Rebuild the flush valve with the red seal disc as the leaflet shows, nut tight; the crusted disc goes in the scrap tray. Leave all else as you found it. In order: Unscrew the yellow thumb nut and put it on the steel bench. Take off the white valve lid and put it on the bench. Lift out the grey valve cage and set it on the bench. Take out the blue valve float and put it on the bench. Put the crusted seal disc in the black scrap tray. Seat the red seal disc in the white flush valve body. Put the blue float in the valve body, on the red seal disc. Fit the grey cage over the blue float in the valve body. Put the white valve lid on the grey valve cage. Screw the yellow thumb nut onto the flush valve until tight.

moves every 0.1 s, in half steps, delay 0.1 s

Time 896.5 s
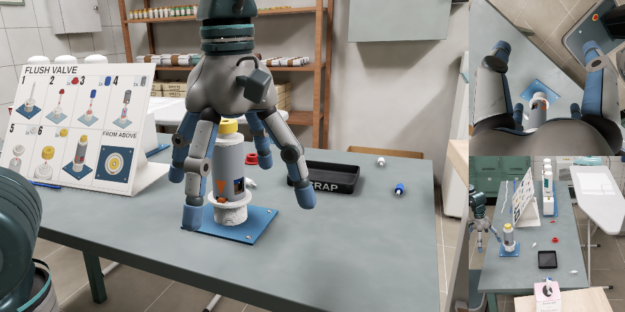C520 R498543358500600500412500548160t500407658i593500658m500593658r407500658e431476331

hold
R500496500
R500484500e500484500
R500466500e500466500
R500452500e500456500
R500448500e500456500
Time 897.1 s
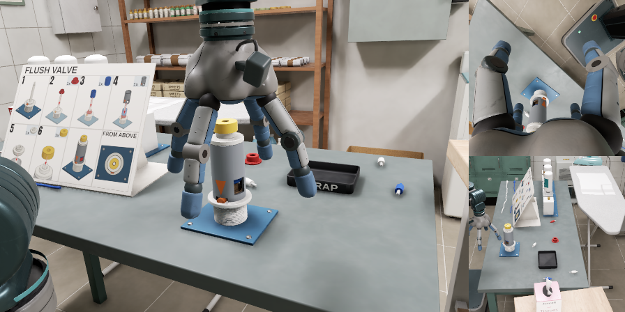C520 R498538358500600500412500548160t500407658i593500658m500593658r407500658e431472331

R500450500e500456500
R500454500e500456500
R500458500e500456500
R500458500e500456500
R500456500e500456500
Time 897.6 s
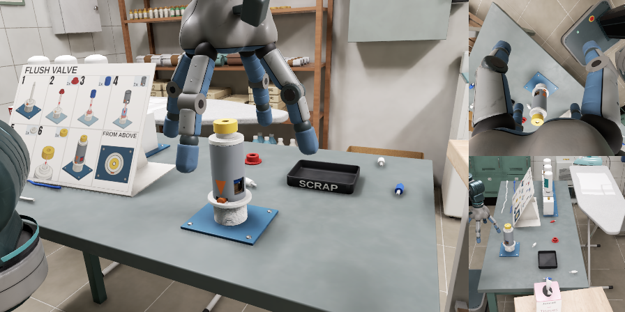C520 R498525358500600500412500548160t500407658i593500658m500593658r407500658e431461331

R500462500e500456500
R500476500e500462500
hold
hold
hold
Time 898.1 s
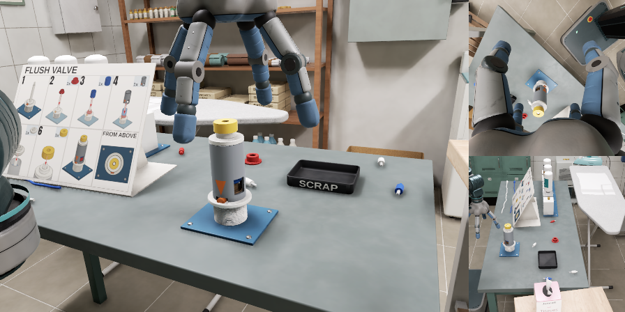C520 R498519358500600500412500548160t500407658i593500658m500593658r407500658e431451331

hold
hold
hold
B507500500
B521500500
B536500500
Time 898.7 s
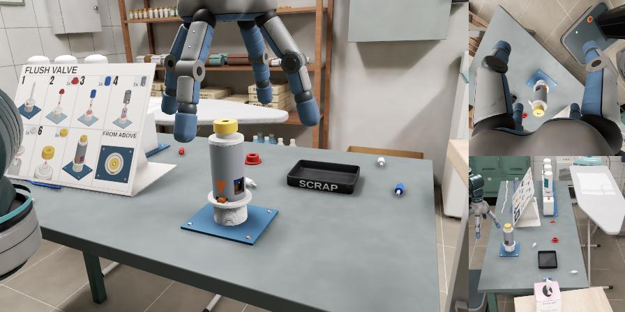C520 R499518359500600500412500548160t500407658i593500658m500593658r407500658e432451332

B546500500
B549500500
B545500500
B534500500
B518500500
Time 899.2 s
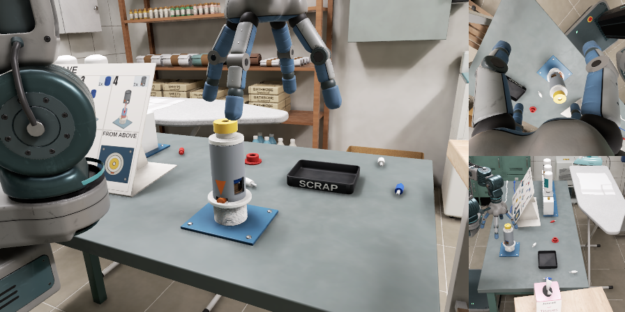C520 R511519381500600500412500548160t500407658i593500658m500593658r407500658e443451353

hold
hold
hold
R501500503
hold
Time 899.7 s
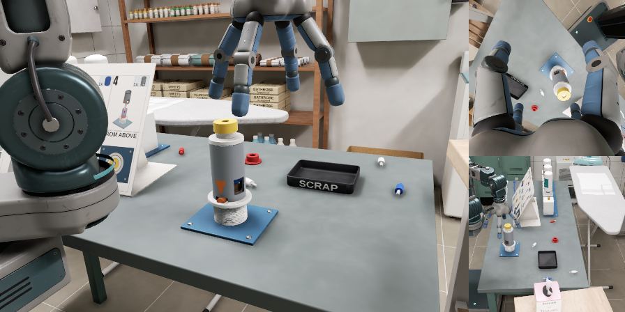C520 R512519383500600500412500548160t500407658i593500658m500593658r407500658e445451357

hold
hold
R496500503500518500500t500507500i493500500m500493500r507500500
R493498505500542500500t500512500i488500500m500488500r512500500
R489498508500574500500t500511500i489500500m500489500r511500500
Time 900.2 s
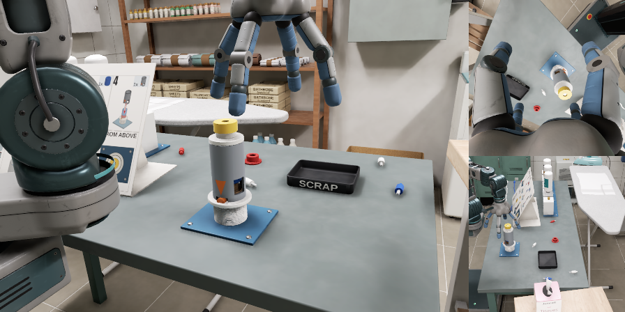C520 R512518384500600500417500556159t500411658i589500658m500589658r411500658e445451357

R488498510500600500500t500511499i489500499m500490499r511500499
R488498510500614500500t500511500i489500500m500489500r511500500
R487498511500616500500t500511500i489500500m500489500r511500500
R487500511500616500500t500512500i489500500m500489500r511500500
R486498513500616500500t500511500i489500500m500489500r511500500
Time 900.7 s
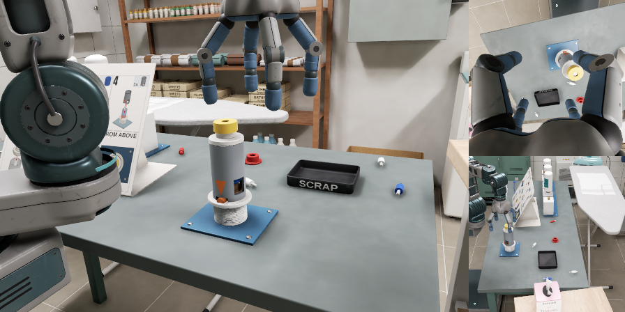C520 R509518386500600500496500600123t500430658i572500658m500572658r428500658e441451362

R486498513500614500500t500512500i489500500m500489500r511500500
R484498514500614500500t500512500i489500500m500489500r511500500
R484498514502616501500t500512500i489500500m500489500r511500500
R481498515502616501500t500512500i488500500m500488500r512500500
R482498513499616502500t500512500i488500500m500488500r512500500
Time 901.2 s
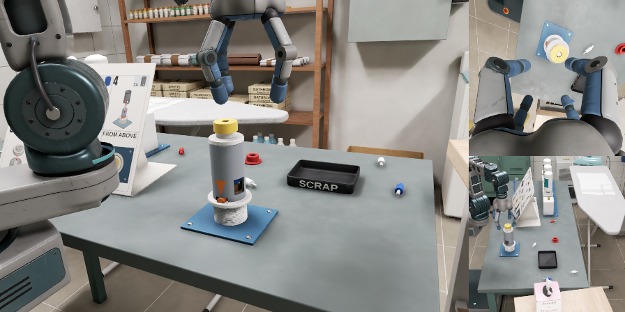C520 R505518390500600500585499553087t500449658i555500658m500556658r445500658e435452370

R484498514499616502500t500512500i488500500m500488500r512500500
R484500514500616500500t500506500i487500500m500487500r513500500
R484500514500614500500t500504500i494500500m500494500r506500500
R485500512500614500500i495500500m500494500r505500500
R487500511500616500500t500505499i494500498m500494498r506500498
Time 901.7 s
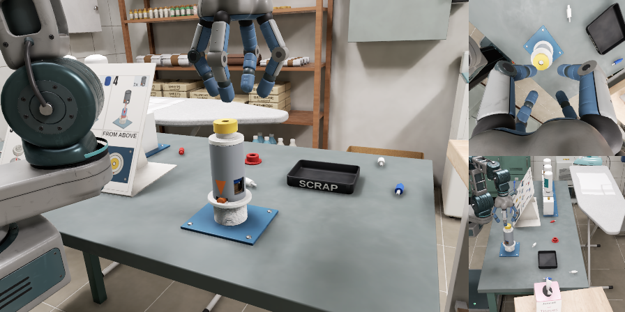C520 R500517393500600500588500453059t500462658i540500658m500540658r460500658e430452377

R487500511500616500500t500501500i498500500m500498500r502500500
R487500511500616500500t500499500
R488500510500616500500
R489500508500616500500
R492502507500616500500
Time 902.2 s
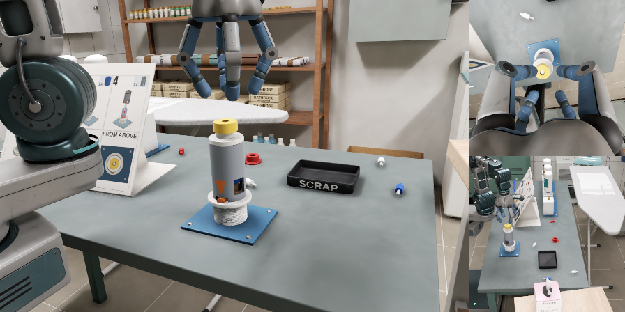C520 R497518396500600500503500400056t500463658i538500658m500538658r462500658e426452383

R492502507500616500500
R492504507498616499500
R493504505498610499500
R495504504500584500500
R499504502500552500500
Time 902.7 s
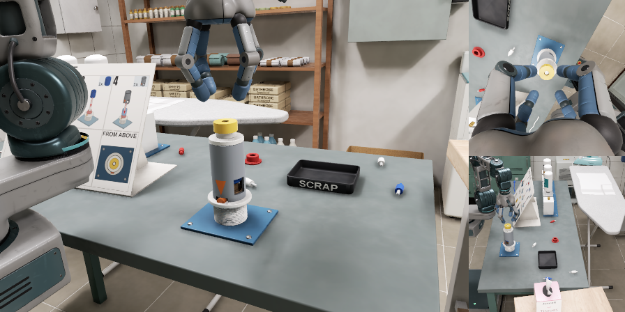C520 R495518398500600500417500445056t500462658i538500658m500538658r462500658e424451387

R500502500500524500500
hold
hold
hold
R500528500
R500556500
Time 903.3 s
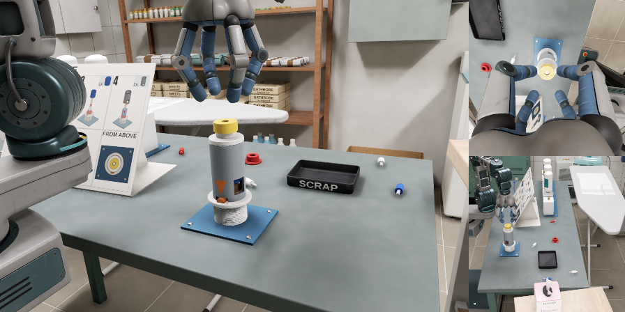C520 R495519398500600500409500459056t500462658i538500658m500538658r462500658e423451388

R499564502
R497552501
R498530499
hold
hold
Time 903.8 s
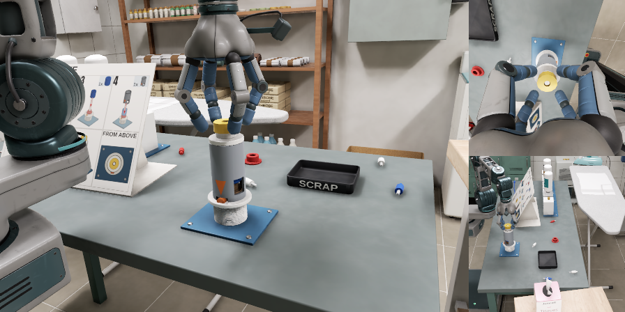C520 R494532398500600500409500459056t500462658i538500658m500538658r462500658e425451389

hold
R500500500500502500500t500512500i487500500m500487500r513500500
R500500500500504500500
Rt500513500i487500500m500487500r513500500
Ri490500499m500490499r510500499
R500500500t500510495i483500492m500485493r515500493
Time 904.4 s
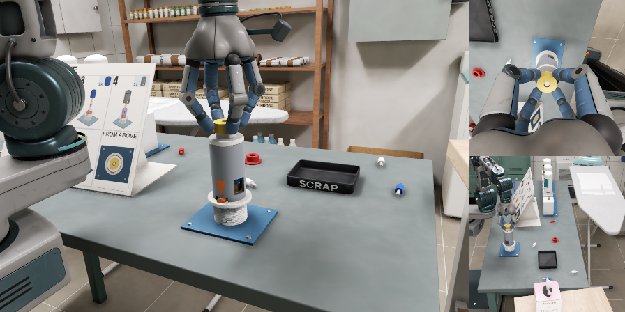C520 R495532398500600500408500461035t500472658i528500659m500527658r473500658e425451389

Rt500520488i469500481m500470482r529500482
Rt500526484i461500474m500463475r537500475
Rt500520489i468500481m500470482r530500482
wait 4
R500496500
hold
hold
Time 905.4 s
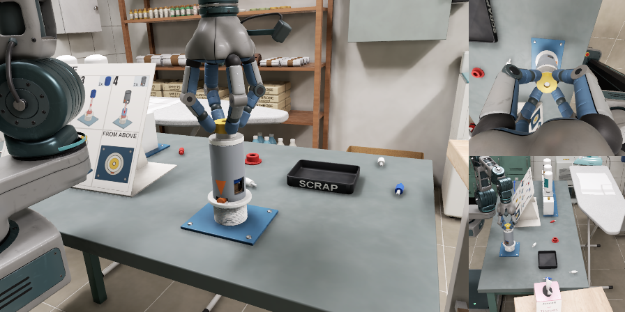C520 R495532398499600500408499461032t500474657i526500658m500525657r475500657e425451389

R500496500501452498500t500524487i463500476m500465477r535500477
R500496500501404498500t500526485i459500472m500461473r538500473
R500496500500382500500t500528484i458500470m500459471r540500472
R500496500500382500500
R500494500500380500500
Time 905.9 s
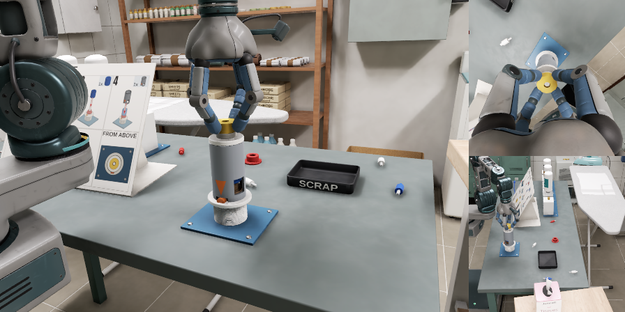C520 R494532398500600499451499413031t500474656i526500658m500525657r475500657e425451388

R502494501502380501500
R502496501502382501500
R502496501503382499500e502502474
R501494503501380498500
R501494503500380500500
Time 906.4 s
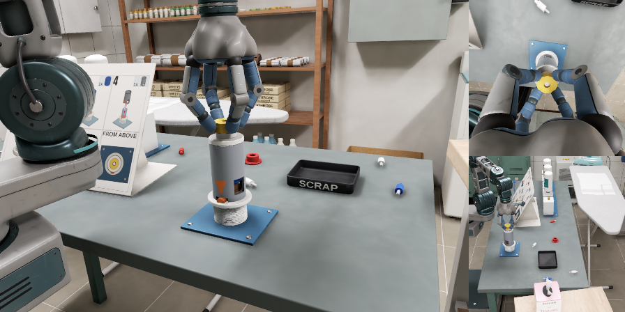C520 R495532397500600500553500415031t500474656i526500657m500525657r475500657e425452383

R501496503500380500500
R501496503502380501500
R501494503502382501500
R501494503499382502500
R501496503500380500500
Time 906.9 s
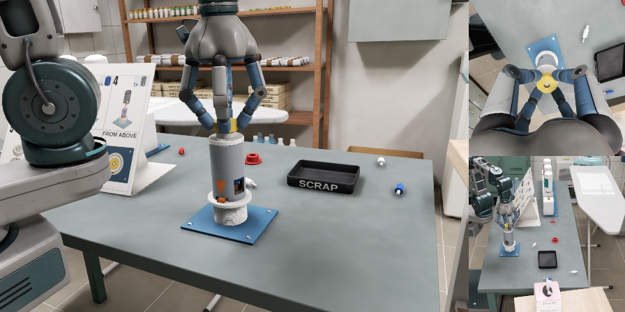C520 R495532397500600500600500507031t500474656i526500657m500525657r475500657e427452377

R498496504500380500500
R498494504500382500500
R498496504499382502500
R499496502499380502500
R499494502500380500500
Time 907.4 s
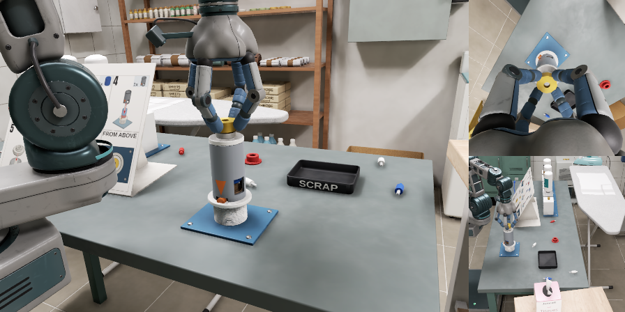C520 R495531398500600500542500591031t500474656i526500657m500525657r475500657e429452370

R499494502500382500500
R499496502500382500500
R499496502500380500500
R497494501500380500500t500527485i458499470m501460471r540499472
R497494501500382500500
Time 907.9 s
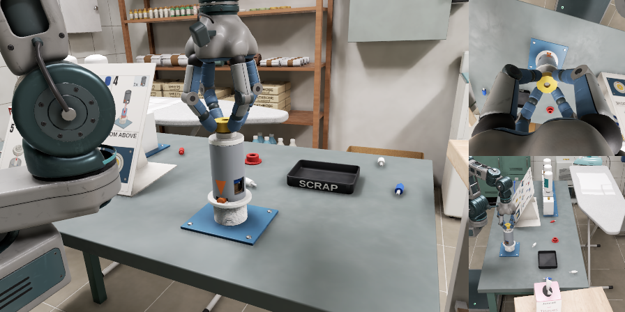C520 R495531398500600500439500579031t500474656i526500657m500525657r475500657e433452362

R497494501500382500500
R497494501500382500500
R499492502501384498500i458499470m501460471r540499472
R500492500501394498500i458499470m501460471r540499472
R500492500501406498500i458499470m501460471r540499472
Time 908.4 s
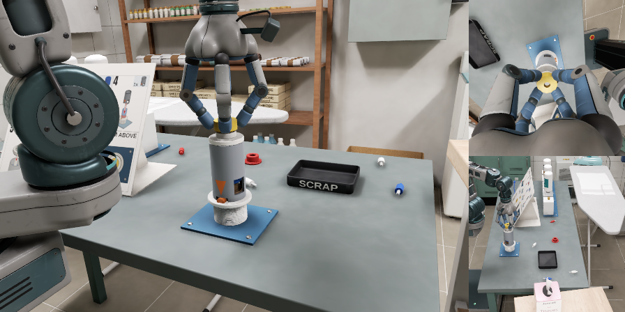C520 R495531398500600500401500486031t500474656i526500657m500525657r475500657e438452355

R500492500500424500500i458499470m501460471r540499472e514498478
R500492500500456500500i457499470m501460471r540499472e511498483
Ri457499469m501460471r540499472
Ri458499470m501460471r540499472
Ri457499469m501459471r540498472
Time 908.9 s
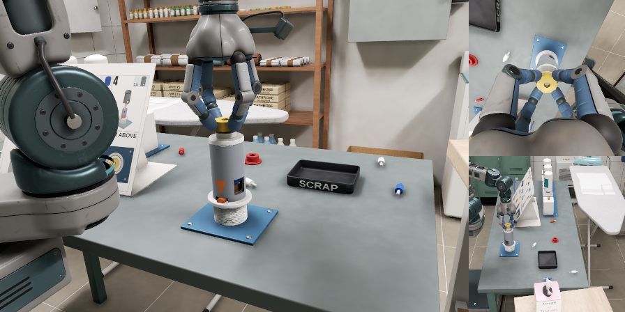C520 R495531398500600499417499445031t500474656i526500657m500525657r475500657e441452352

Rt500524487i461499474m501463475r537499476
R499494502501502498500t500511495i480499491m501482491r518499491
R500496500501504498500t500499500i501500500m500501500r499500500
Rt500497500i502500500m500502500r497500500
Rt500496500i504500500m500504500r496500500
Rt500492500i508500499m500509499r491500499
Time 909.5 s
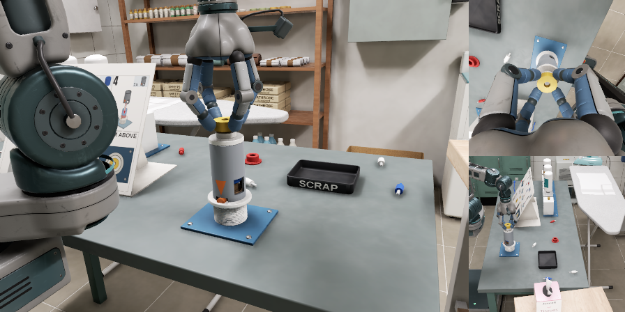C520 R495531398500600500416500446037t500471657i529500658m500528658r472500658e441452351

R500500500499502502500t500494501m500509500r492500500
R500500500499534502500i505500500m500505500
R500500500500580500500i501500500
R498500499500610500500
R498500499500618500500
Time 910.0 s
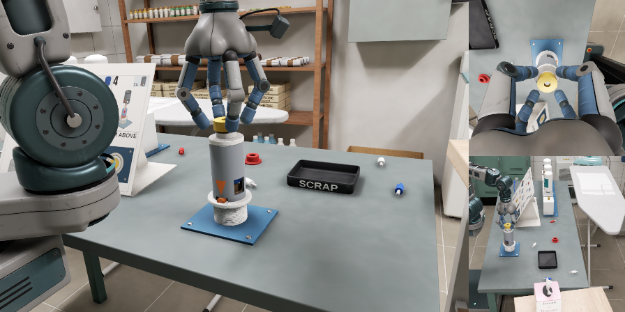C520 R495530398500600500402500481052t500465658i536500657m500536657r465500657e440452353

R500500500500618500500
R500500500500618500500
R500500500500618500500
R500500500500618500500
R500500500500618500500
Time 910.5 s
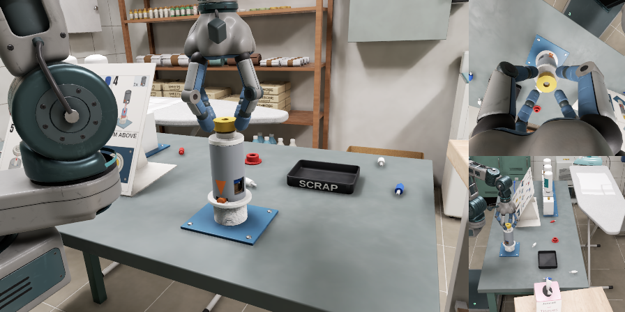C520 R495531398500600500436500577052t500465658i536500657m500536657r464500657e435452358

R500500500499618502500
R500500500499616502500
R502500501500616500500
R500500500500618500500
R500500500500618500500
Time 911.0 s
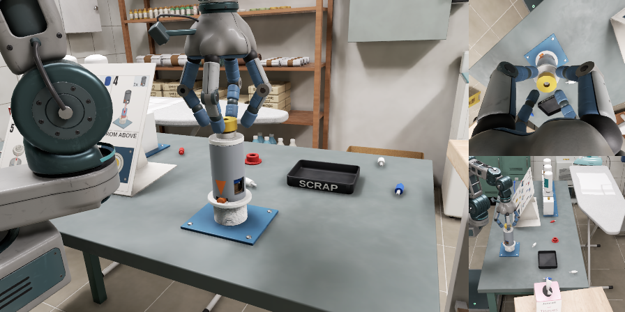C520 R495531398500600500547500588052t500465658i536500657m500536657r464500657e431452367

R500500500500618500500
R500500500500618500500
R500500500500618500500
R500500500500616500500
R500500500500616500500
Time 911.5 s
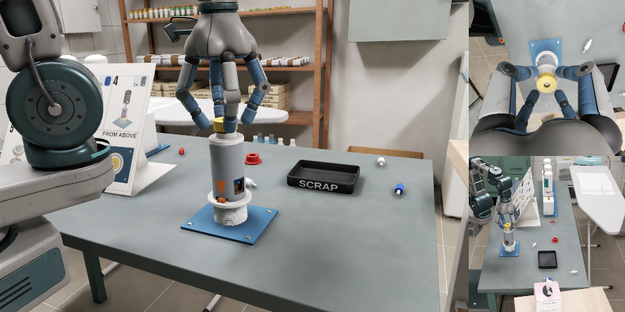C520 R495531398500600500599500512052t500465658i536500657m500536657r464500657e428452373

R500498500500618500500
R500498500500618500500
R500500500500618500500
R500500500500618500500
R500500500500618500500
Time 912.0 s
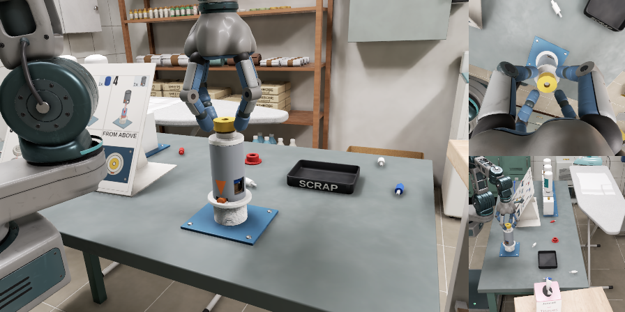C520 R495531398500600500558500419052t500465658i536500657m500536657r464500657e426452380

R500500500500618500500
R500500500500618500500
R500500500500616500500
R500500500500616500500
R500500500500618500500
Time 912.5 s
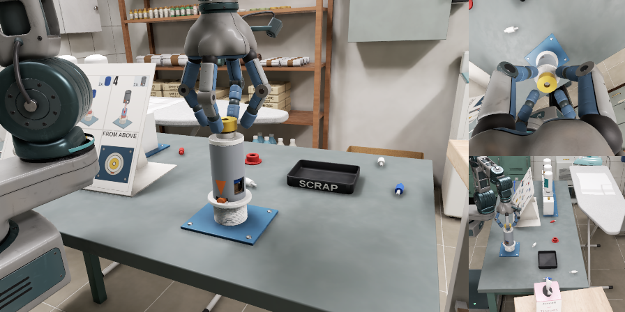C520 R495531398500600500457500410052t500465658i536500657m500536657r464500657e425451385

R500500500500616500500
R500500500500584500500
R502500501498538499500
hold
R500500500
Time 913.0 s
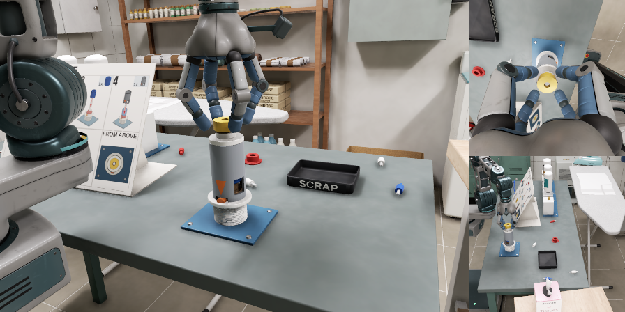C520 R495531398500600500409500459052t500465658i536500657m500536657r464500657e425451388

hold
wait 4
R500502500500498500500t500509500i492500500m500492500r508500500
Rt500512500i488500500m500488500r512500500
R500500500500498500500t500513500i488500500m500488500r512500500
Rt500508500i488500500m500488500r512500500
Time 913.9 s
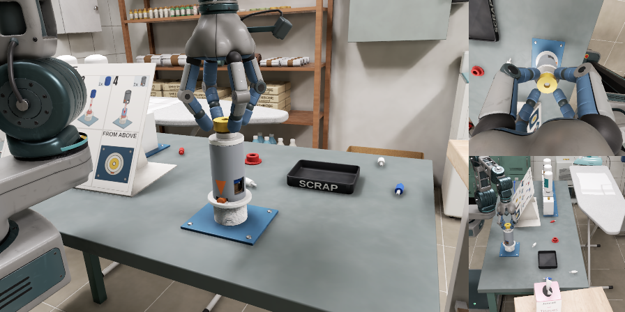C520 R495531398500600500409500458038t500472658i530500658m500530658r470500658e425451388

Rt500504498i495500498m500494498r505500498
R500502500500492500500t500510494i487500493m500486492r513500493
R500502500500452500500t500515491i479500487m500478487r521500487
R500500500500408500500t500516492i477500488m500476487r523500488
R500498500500386500500i478500489r522500489
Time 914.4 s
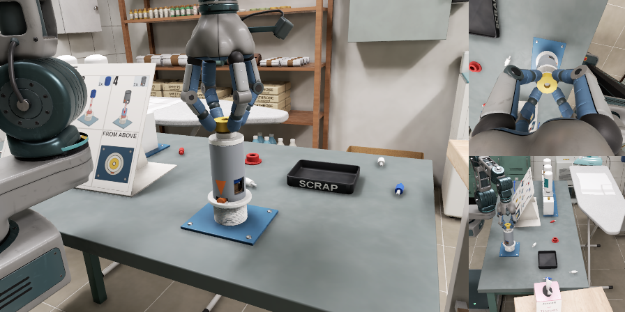C520 R495531398500600500416500445033t500475657i526500658m500527658r474500657e425451388

R500496500500382500500t500515493
R500498500500382500500
R501498498500382500500
R501496498500382500500e506502476
R501496498500382500500
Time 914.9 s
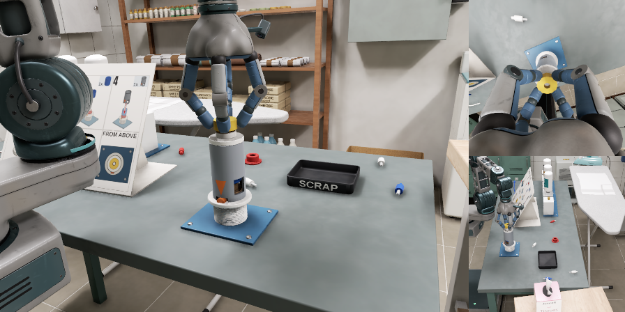C520 R495531398501600500506500400032t500475657i526500657m500527657r474500657e425452384

R501498498500382500500
R501498498500382500500
R503498499499382502500
R503498499499382502500
R503498499500384500500
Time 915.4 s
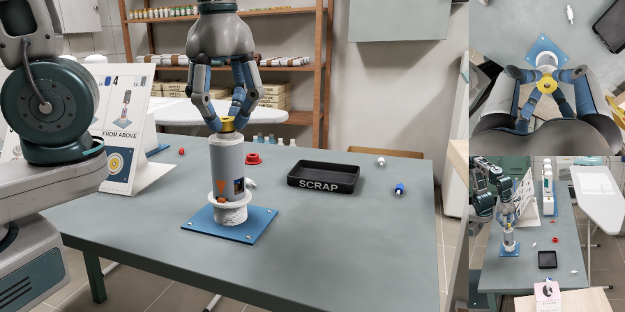C520 R495531398500600500590500457032t500475657i526500657m500527657r474500657e426452378

R503496499500382500500
R502496501500382500500
R502498501500382500500
R502498501500382500500
R502498501500382500500
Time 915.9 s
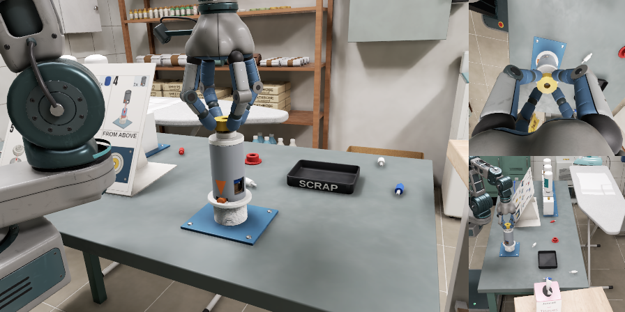C520 R495531397500600500581500559032t500475657i526500657m500527657r474500657e429452371

R502498501500382500500
R502498501500382500500
R502498501500382500500
R502498501500382500500
R502498501500382500500
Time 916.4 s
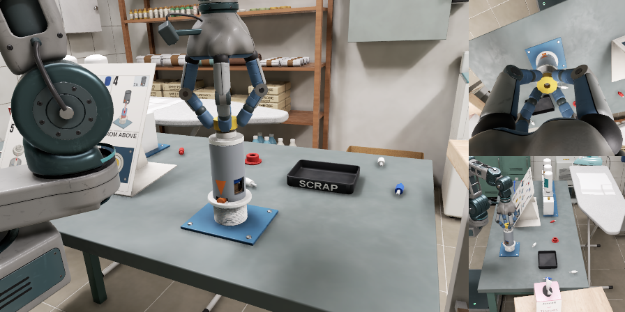C520 R495531397500600500487500599032t500475657i526500657m500527657r474500657e433452363

R501496503500382500500
R499496502500382500500
R500496500500382500500
R500494500500382500500
R500494500502382501500
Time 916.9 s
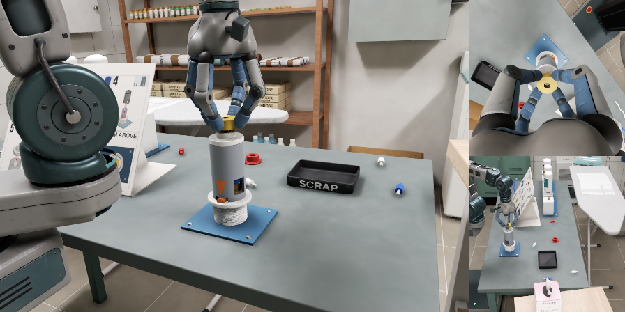C520 R495530397500600499407500537032t500475657i526500657m500527657r474500657e437452357

R500494500502382501500
R500492500501390498500
R500492500501430498500
hold
R500494500500496500500
